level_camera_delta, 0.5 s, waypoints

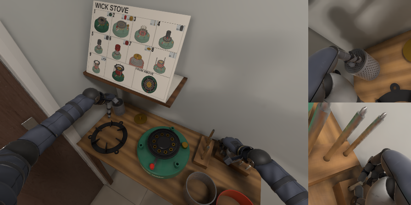R 345 711 340, -2 100 9, -15 -10 98, 0, tips 18 34 106, 19 55 108, 6 43 74, -10 40 66, -22 39 59. L -237 638 565, 0 100 0, -22 0 -98, 94, tips 15 8 124, 24 -102 126, 6 -102 126, -10 -40 66, -22 -39 60. Base. Camera 770, 0 72 69, 100 0 0

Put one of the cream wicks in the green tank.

R500468500500500500499t500503499i500497499m500500495r500501495l501500497 L500500500500500500499t500500500i500500500m500499500r499500500l500500500 B500500500
